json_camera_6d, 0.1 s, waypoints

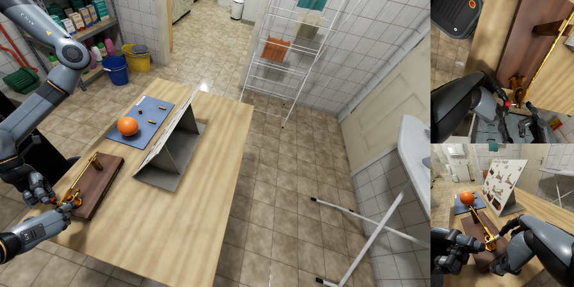R -483 212 546, -43 10 90, 86 -27 44, 40, tips 17 7 124, 27 85 125, 6 44 75, -13 40 67. L -525 181 565, 68 71 -19, 31 -51 -80, 1, tips 16 -34 123, 24 -58 125, 6 -44 68, -13 -42 60. Base. Camera 1510, 13 -61 -78
{"right": {"position": [-0.483, 0.212, 0.546], "rotation": [-0.287, -0.957, -0.034, 0.856, -0.272, 0.440], "gripper": 0.040, "thumb": [0.017, 0.007, 0.124], "index": [0.027, 0.085, 0.125], "middle": [0.006, 0.044, 0.075], "ring": [-0.013, 0.040, 0.067]}, "left": {"position": [-0.525, 0.181, 0.565], "rotation": [0.664, -0.485, 0.569, 0.313, -0.511, -0.801], "gripper": 0.001, "thumb": [0.016, -0.034, 0.123], "index": [0.024, -0.058, 0.125], "middle": [0.006, -0.044, 0.068], "ring": [-0.013, -0.042, 0.060]}, "base": [0.000, 0.000, 0.000]}

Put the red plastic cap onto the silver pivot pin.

{"right": {"position": [-0.484, 0.212, 0.546], "rotation": [-0.284, -0.958, -0.029, 0.861, -0.268, 0.433], "gripper": 0.040, "thumb": [0.017, 0.007, 0.124], "index": [0.027, 0.085, 0.125], "middle": [0.006, 0.044, 0.075], "ring": [-0.013, 0.040, 0.067]}, "left": {"position": [-0.520, 0.182, 0.565], "rotation": [0.654, -0.487, 0.579, 0.322, -0.513, -0.796], "gripper": 0.000, "thumb": [0.017, -0.038, 0.122], "index": [0.024, -0.054, 0.124], "middle": [0.006, -0.044, 0.067], "ring": [-0.013, -0.042, 0.060]}, "base": [0.000, 0.000, 0.000]}
